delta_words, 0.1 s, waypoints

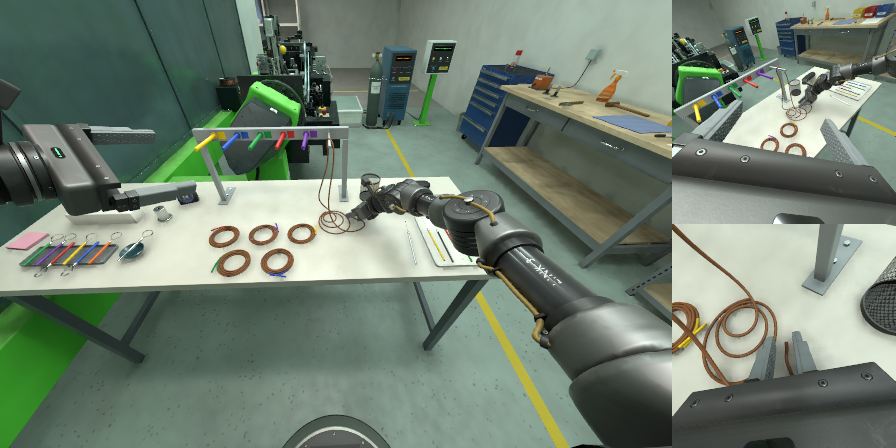R 62 572 680, -54 69 48, 66 -1 75, 24. L -266 166 322, 54 31 78, 67 40 -62, 110. Camera 1442, 0 68 73, 100 0 0

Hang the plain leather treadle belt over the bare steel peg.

R right 28 up 43 near 34 tipnear 1 open 1 L right 0
